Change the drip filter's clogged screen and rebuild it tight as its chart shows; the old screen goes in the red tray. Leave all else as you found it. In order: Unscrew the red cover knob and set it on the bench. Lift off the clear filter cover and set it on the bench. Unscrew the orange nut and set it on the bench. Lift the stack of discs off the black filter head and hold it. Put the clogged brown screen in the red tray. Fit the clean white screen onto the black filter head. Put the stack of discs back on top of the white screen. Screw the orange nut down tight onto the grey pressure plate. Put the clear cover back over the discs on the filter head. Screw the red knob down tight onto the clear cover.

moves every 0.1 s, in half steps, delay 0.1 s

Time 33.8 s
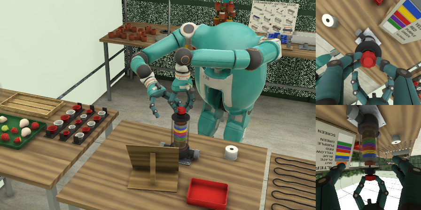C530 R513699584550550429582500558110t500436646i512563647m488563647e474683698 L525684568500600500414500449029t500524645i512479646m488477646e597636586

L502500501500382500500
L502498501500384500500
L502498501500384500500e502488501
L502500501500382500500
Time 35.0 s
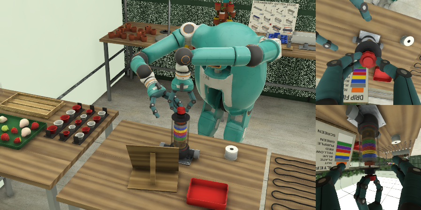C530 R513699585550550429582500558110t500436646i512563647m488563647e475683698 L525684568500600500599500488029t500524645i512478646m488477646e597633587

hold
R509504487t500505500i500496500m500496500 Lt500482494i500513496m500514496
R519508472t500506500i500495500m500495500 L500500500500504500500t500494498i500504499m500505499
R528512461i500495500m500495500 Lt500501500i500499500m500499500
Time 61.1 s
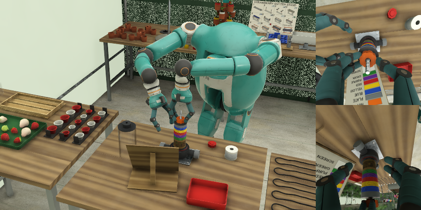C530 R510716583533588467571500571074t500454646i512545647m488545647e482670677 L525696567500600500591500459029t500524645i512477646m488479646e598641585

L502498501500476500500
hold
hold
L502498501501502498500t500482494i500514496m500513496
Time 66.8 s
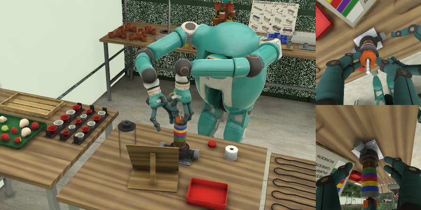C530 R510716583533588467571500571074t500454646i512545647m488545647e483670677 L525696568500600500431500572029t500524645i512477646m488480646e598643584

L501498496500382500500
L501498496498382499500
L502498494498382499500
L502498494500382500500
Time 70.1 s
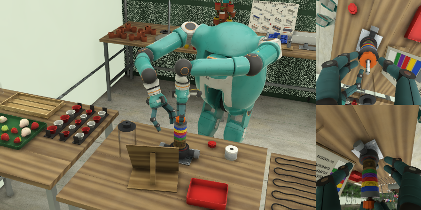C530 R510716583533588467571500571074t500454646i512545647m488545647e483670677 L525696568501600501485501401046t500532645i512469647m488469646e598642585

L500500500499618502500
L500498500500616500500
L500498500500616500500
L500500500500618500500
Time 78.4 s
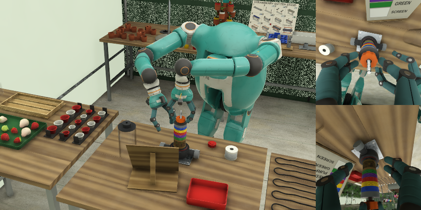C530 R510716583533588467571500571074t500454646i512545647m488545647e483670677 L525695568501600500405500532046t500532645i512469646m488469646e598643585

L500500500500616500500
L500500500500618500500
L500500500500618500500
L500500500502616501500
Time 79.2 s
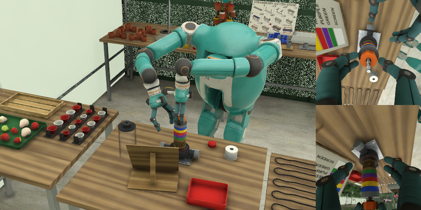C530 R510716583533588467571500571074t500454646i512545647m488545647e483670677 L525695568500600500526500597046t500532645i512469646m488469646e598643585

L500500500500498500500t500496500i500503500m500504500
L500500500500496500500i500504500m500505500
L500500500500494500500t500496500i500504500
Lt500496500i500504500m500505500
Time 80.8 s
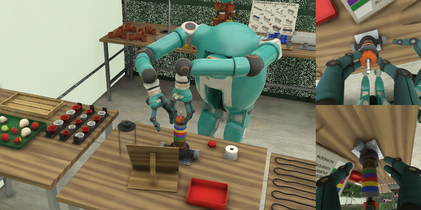C530 R510716583533588467571500571074t500454646i512545647m488545647e483670677 L525695568500600501415500552030t500525645i512477646m488479646e598643585

L501498498500382500500t500479492i500516495m500515495
L503498497500382500500t500478491i500517494
L503498497500384500500
L503498497500384500500
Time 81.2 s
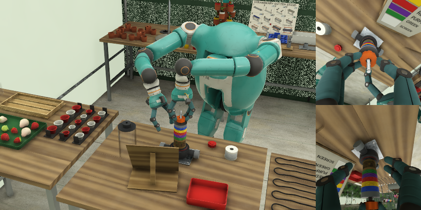C530 R510716583533588467571500571074t500454646i512545647m488545647e483670677 L525695568499600501405500468029t500525645i512478646m488480646e598642584

L503498497501384498500
L503496497501382498500
L504496498500382500500
L503496500500384500500
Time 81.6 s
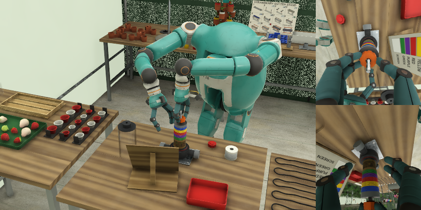C530 R510716583533588467571500571074t500454646i512545647m488545647e483670677 L525695568499600501464500407029t500524645i512477646m488479646e598642584

L501498498501384498500
L501498498501384498500
L503498500501384498500
L503498500500384500500
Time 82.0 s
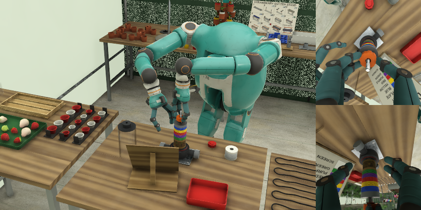C530 R510716583533588467571500571074t500454646i512545647m488545647e483670677 L525694568499600500548500412029t500524645i512477646m488479646e598641585

L502498501500384500500
L502498501500392500500
L500498500501432498500
L500498500501476498500
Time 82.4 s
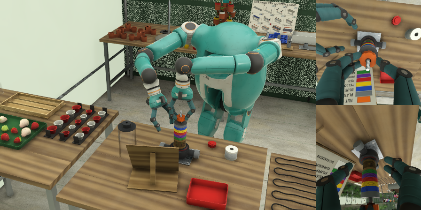C530 R510716583533588467571500571074t500454646i512545647m488545647e483670677 L525694568500600499598500478029t500524644i512477646m488479646e598640585

L500500500500496500500t500482494i500516495m500514496
Lt500486496i500512496m500510497
hold
L500496500
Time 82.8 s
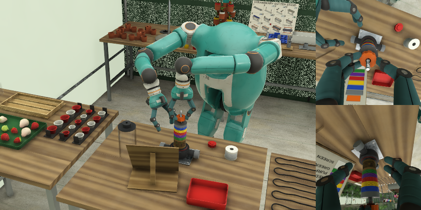C530 R510716583533588467571500571074t500454646i512545647m488545647e483670677 L525694568500600499599500489029t500524645i512477646m488479646e598639585

L500482500
L500460500
L500434500
L505418494500504500500
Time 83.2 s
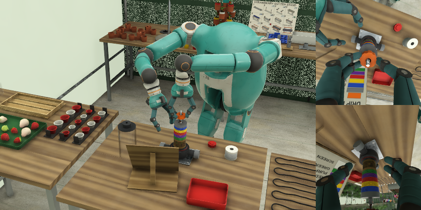C530 R510716583533588467571500571074t500454646i512545647m488545647e483670677 L525690568500600500599500489029t500525645i512477646m488479646e598637585

L528438471500518500500
L553472445500532500500
L566510430500544500500
R503500497 L563540430500552500500
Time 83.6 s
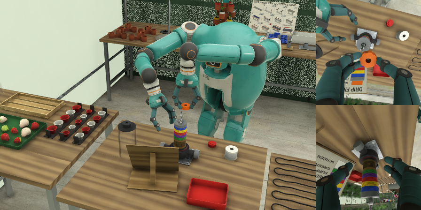C530 R510716584533588467571500571074t500454646i512545647m488545647e483670677 L531677562500600500597500477029t500525645i512477646m488479646e601632585

R509502489 L554566441498556499500t500484494i500513496m500511496
R520504480 L545580451498560499500t500482493i500515495m500513496
R532508467 L538590459498562499500t500479492i500517494m500514495
R544510456 L533594465500562500500t500482493i500515495m500513496
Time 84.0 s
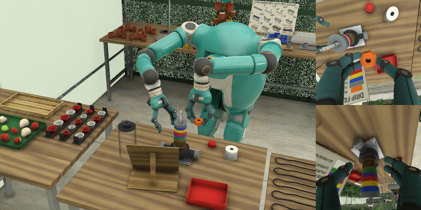C530 R512717581533588467571500571074t500454646i512545647m488545647e484670675 L543690548500600499579500439029t500524645i512477646m488479646e611639579

R548508451 L530596468500562500500t500480492i500517494m500514495
R545506454 L529598470498560499500t500479492m500515495
R536504465 L526600473498558499500
R524502478 L524600476500554500500t500482494i500516495m500513496
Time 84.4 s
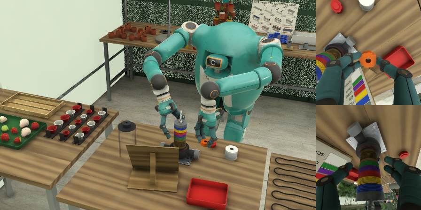C530 R522719571533588467571500571074t500454646i512545647m488545647e494669665 L550711541500600500544500410029t500524645i512477646m488479646e616649576

R512500489 L517598483500546500500t500486495i500512496m500510497
L511592491500538500500
L505574497500522500500
L501554498
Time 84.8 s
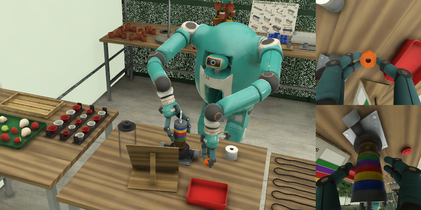C530 R525719568533588467571500571074t500454646i512545647m488545647e498669662 L554732537500600500510500401029t500524645i512477646m488479646e616661577

L501538498
L500528500
L500512500
L500504500
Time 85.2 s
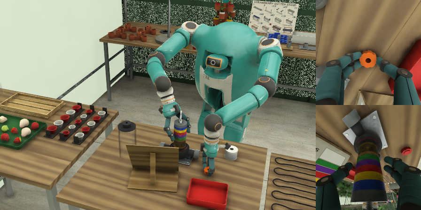C530 R525719568533588467571500571074t500454646i512545647m488545647e498669662 L554742537500600500507500400029t500524645i512477646m488479646e614666578

hold
Lt500484495i500513496m500511497
Rt500504500i500496500m500496500 L500502500500502500500t500487496i500511497m500509497
R498502499t500505500i500495500m500495500 Lt500496499i500504499m500503499
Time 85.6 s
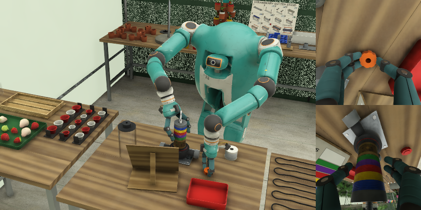C530 R525719568533588467571500571074t500454646i512545647m488545647e498669662 L554742537500600500507500400029t500524645i512477646m488479646e614666578

Rm500495500 L500502500500502500500t500501500i500499500m500499500
R500500497t500505500i500495500m500495500 Lt500502500i500498500m500498500
Rt500505500i500495500m500495500 L500502500500498500500t500503500i500497500m500497500
Rt500505500i500495500m500495500 Lt500504500i500496500m500496500
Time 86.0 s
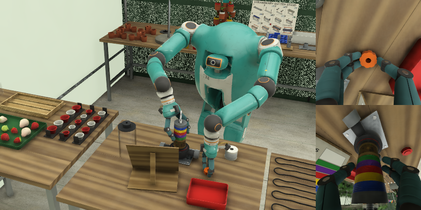C530 R525719568533588467571500571062t500460646i512539647m488539647e498669662 L554742537500600500506500400033t500527645i512475646m488477646e614666578

Rt500505500i500495500m500495500 L500496500t500512500i500488500m500486500
Rt500505500i500495500m500495500 L500482500t500520500i500481500m500478500
Rt500505500i500495500m500495500 L500464503t500520500i500479500m500477500
Rt500505500i500495500m500501500 L503446515499498504500t500513500i500485500
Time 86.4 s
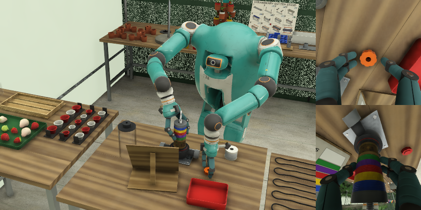C530 R525719568533588467571500571051t500466646i512533647m488534647e498669662 L554740537500600500507500400064t500542645i512461646m488461647e614665578

Rt500502499i500498499m500498499 L504436532496496510500
Rt500507499i500494499m500494499 L508444549494492519500
Rt500511497i500490498m500489498 L510462562493488526500t500501500
Rt500513497i500489498m500489498 L507474565494486529500e593474490
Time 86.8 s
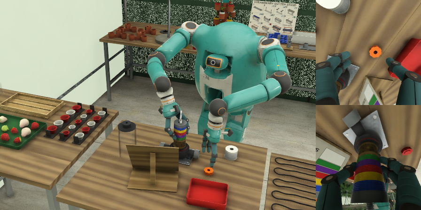C530 R525719568533588467571500571048t500468646i512532647m488533646e498669662 L555728545490599495512496401084t500551645i512450646m488450646e627658574

R499498502t500514497i500489498m500488498 L502478562494486532500
R499486502i500489498 L496480560494486532500
R498470499 L489482559497488531500
R500456500 L483486559497488531500
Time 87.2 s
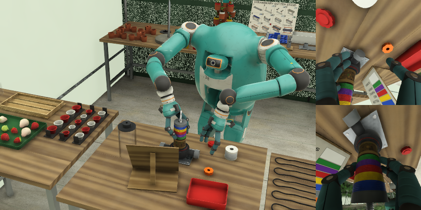C530 R525717568533588467571500571047t500468645i512532647m488532646e498669662 L554723557468594487523495403084t500551645i512450646m488450646e645654573

R499448502 L476488558497488531500
R500430500 L467490556498490530500
R500416500e497450495 L461492551499490526500
R500410500e500444494 L463496540500494516500
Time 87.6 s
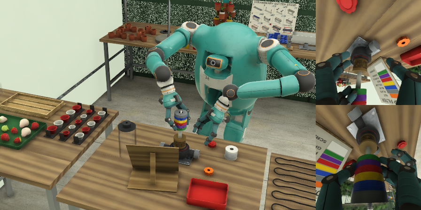C530 R525704568533588467571500570047t500468645i512532647m488532647e497663661 L548720569449584481532498405084t500551645i512450646m488450646e651656574

R500412500 L472498526501498508500
R500420500 L484500513
R500432503
R491446511 L500500500
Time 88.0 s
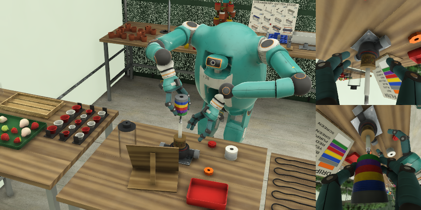C530 R525686568533588467571500571047t500468645i512532647m488532647e497652660 L543720574444581480534500406084t500551645i512450646m488450646e648659574

R480460520
R468478533
R458492543
R447500552
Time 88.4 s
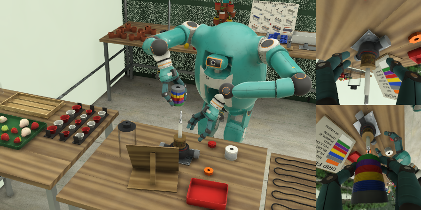C530 R519679573533588467571500570047t500468645i512532647m488532647e494648663 L543720574444581480534500406084t500551645i512450646m488450646e648659574

R440500560e443508557
R434500567e442506564
R433500569e449508565
R440498560e462508557
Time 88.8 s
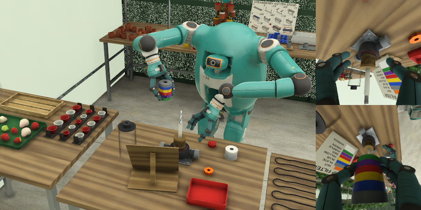C530 R506679587533588467571500570047t500468645i512532647m488532647e481651675 L543720574445581480534500406084t500551645i512450646m488450646e648660574

R454498547e471504546
R467500535
R476500524
R487498512
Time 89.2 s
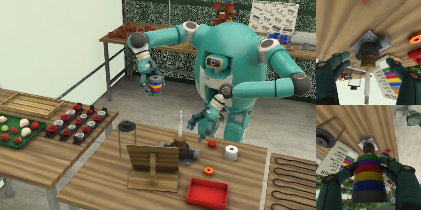C530 R497679596533588467571500570047t500468645i512532647m488532647e474652685 L543720574445581480534500406084t500551645i512450646m488450646e648660574

hold
hold
hold
L484506494t500494500i500506500m500505500
L465512486
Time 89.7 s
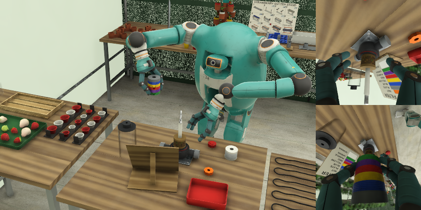C530 R496679597533588467571500571047t500468645i512532647m488532647e473652687 L543720574445581480534500406084t500551645i512450646m488450646e648659574

L446518477i500506500m500505500e446512498
L434520472i500505500m500505500e436512500
L440514477i500505500m500505500
L459506483t500499500i500505500m500505500
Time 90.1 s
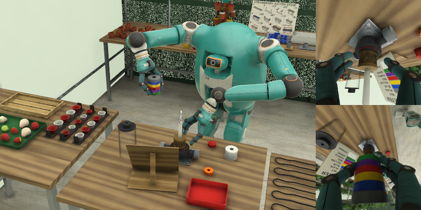C530 R496679597533588467571500571047t500468645i512532647m488532647e473652687 L532723570445581480534500406073t500546645i512456646m488455646e638662574

L478500492t500496500i500505500m500505500
Lt500495500i500505500m500505500
Lt500495500i500505500m500505500
Lt500495500i500505500m500505500
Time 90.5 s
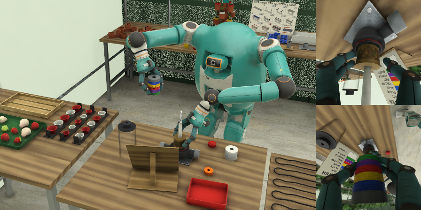C530 R496679597533588467571500571047t500468645i512532647m488532647e473652687 L526724568445581480534500406064t500542645i512462646m488461646e632664574

Lt500495500i500505500m500505500
Lt500495500i500505500m500505500
Lt500495500i500505500m500505500
Lt500495500i500505500m500499500
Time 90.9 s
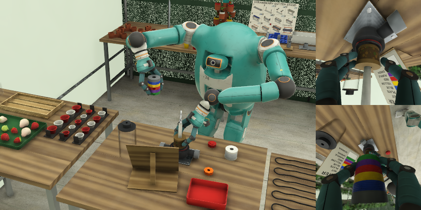C530 R496679597533588467571500571047t500468645i512532647m488532647e473652687 L526724568445581480534500406052t500536645i512468646m488466647e633664574

Lt500501500i500501500m500499500
L501498498t500497500i500502500m500504500
L500484500t500493499i500505499m500508499
L500468500t500489498i500508498m500510498
L500448500
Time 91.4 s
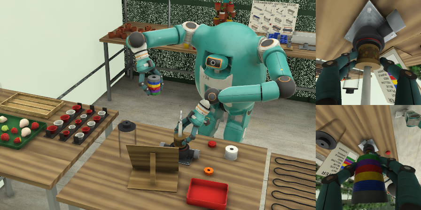C530 R496679597533588467571500571047t500468645i512532647m488532647e473652687 L526722568445581480534500406049t500535645i512469647m488467647e633663574

L500434500t500490498i500508498m500509498
L500414497i500508499e503450497
L500402497e501442498
L498392499e500442500
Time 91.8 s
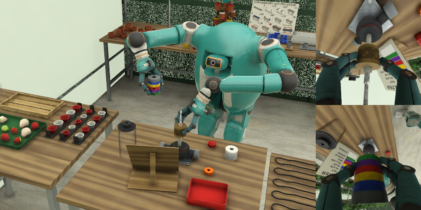C530 R496679597533588467571500571047t500468645i512532647m488532647e473652687 L526706568445581480534500406048t500534645i512470646m488467646e634655573

L500388497
L500388497
L501394493500498500500
L514426462498492499500
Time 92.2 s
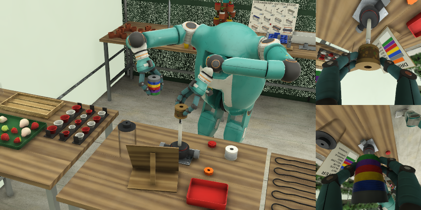C530 R496679597533588467571500571047t500468645i512532647m488532647e473652687 L526682567445581480534500406048t500534645i512470647m488468646e634643574

L527462426498488499500
L534488403500484500500
L537504397500480500500
L537518400499478502500
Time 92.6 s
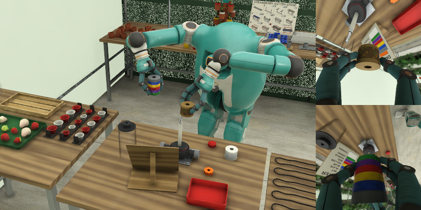C530 R496679597533588467571500571047t500468645i512532647m488532647e473652687 L532674551447581475543500410048t500534645i512470647m488468646e636639574

L536530404499476502500e513508498
L535546408500474500500
L529558414500474500500
L526572424498474499500
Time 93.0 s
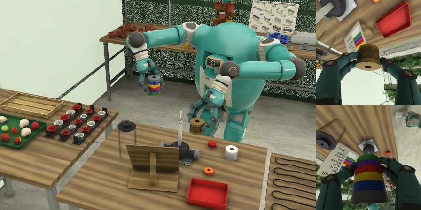C530 R496679597533588467571500571047t500468645i512532647m488532647e473652687 L540682530453581466559500419048t500534645i512470647m488468646e639642574

L525582432497474500500
L525584434499476502500
L524584436500478500500
L524584436498478499500
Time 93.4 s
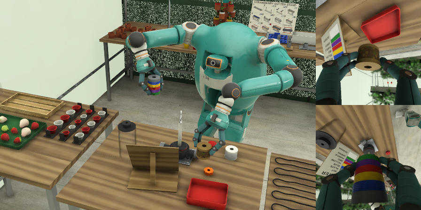C530 R496679597533588467571500571047t500468645i512532647m488532647e473652687 L546700514460581457573500432048t500534645i512470647m488468646e637650573

L521584439498480499500
L517578453499486502500
L511570469499490502500
L506554484
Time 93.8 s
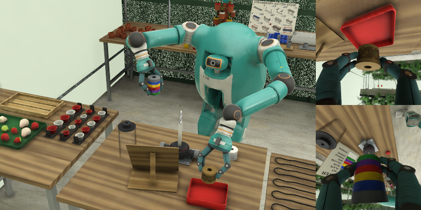C530 R495679597533588467571500571047t500468645i512532647m488532647e473652687 L550718502465581452581500442048t500534645i512470647m488468646e631660574

L502536494
L500518500
L500506500
hold
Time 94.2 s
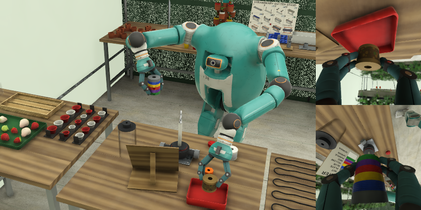C530 R496679597533588467571500571047t500468645i512532647m488532647e473652687 L550724501466581452582500443048t500534645i512470647m488468646e629664574

hold
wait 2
L499516507
L497534513
L496548510
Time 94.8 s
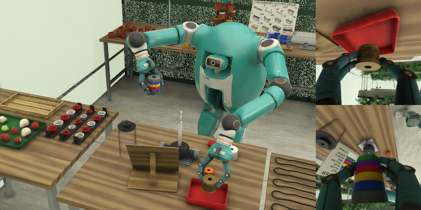C530 R496679597533588467571500571047t500468645i512532647m488532647e473652687 L550727502466581452582500443048t500534645i512470647m488468646e629665574

L498548506
L500542503
L499530502
L500514500
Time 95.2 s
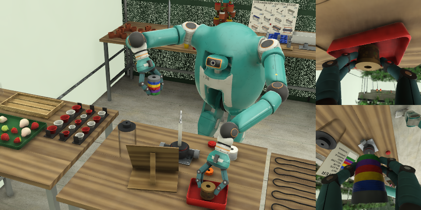C530 R496679597533588467571500571047t500468645i512532647m488532647e473652687 L549737503466581452582500443048t500534645i512470647m488468646e627670576

hold
hold
Lt500492499i500506499m500506500
L502504501500502497500t500497500i500502500m500502500
Lt500501500i500499500m500499500
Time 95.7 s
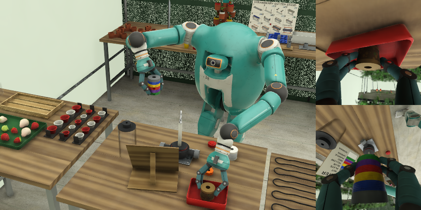C530 R496679597533588467571500571047t500468645i512532647m488532647e473652687 L549737503466580451582500443048t500534645i512470647m488467646e626671576

L500504500500498500500t500502500i500498500m500498500
L501504498502498501500t500503500i500497500m500497500
L501498498t500504500i500496500m500496500
L500480500t500506500i500491500m500494500
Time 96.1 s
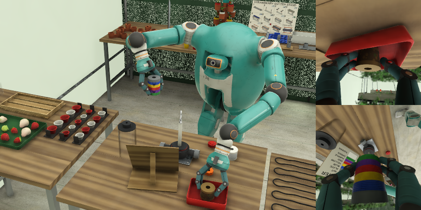C530 R496679597533588467571500571047t500468645i512532647m488532647e473652687 L550738503466581452582500443053t500537646i512468647m488465647e626672576

L500462503500502500500t500504500e510472495
L508440509501508496500
L517428520502520491500
L536452541507538485500
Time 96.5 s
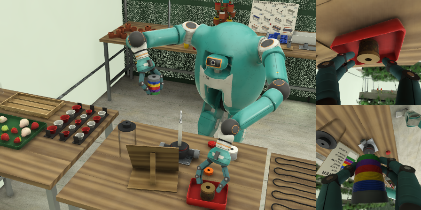C530 R495678597533588467571500571047t500468645i512532647m488532647e473652687 L550730504466581453580499441064t500541646i512460647m488460647e629666575

L550478559510556479500
L554496563511566481500
L551502560512568484500
L548506555510568488500
